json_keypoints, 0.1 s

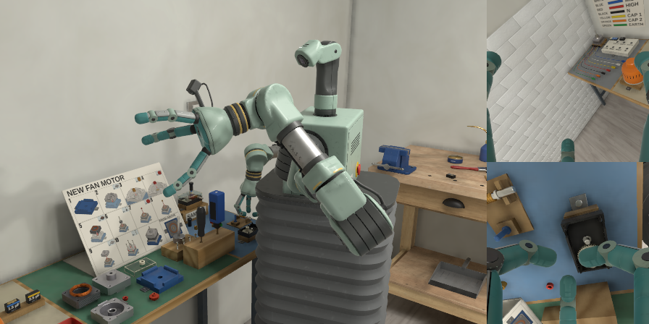R 348 -248 81, 10 2 -100, -45 89 -3, 27, tips 0 -21 133, 18 11 133, -19 11 133. L 204 620 564, 74 60 -29, 63 -77 0, 142, tips 0 82 147, 71 -41 147, -71 -41 147. Base. Camera -266 1358 793, 35 -89 -28, -93 -37 0
{"right": {"points": [335.9, -250.1, 200.0, 358.3, -269.2, 81.3, 337.1, -227.0, 79.9], "thumb": [0.0, -21.4, 132.8], "index": [18.3, 10.6, 132.8], "middle": [-19.3, 11.3, 132.5]}, "left": {"points": [115.3, 547.1, 599.5, 255.5, 556.9, 564.4, 153.0, 682.5, 564.4], "thumb": [0.0, 82.0, 146.6], "index": [71.1, -41.0, 146.5], "middle": [-71.1, -41.1, 146.5]}, "base": [0.0, 0.0, 0.000]}

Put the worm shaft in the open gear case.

{"right": {"points": [338.5, -278.6, 197.3, 362.5, -299.3, 79.2, 349.8, -254.0, 78.1], "thumb": [0.0, -21.3, 132.8], "index": [18.2, 10.7, 132.9], "middle": [-19.3, 11.0, 133.0]}, "left": {"points": [115.6, 547.0, 599.4, 255.7, 556.8, 564.3, 153.3, 682.4, 564.4]}}
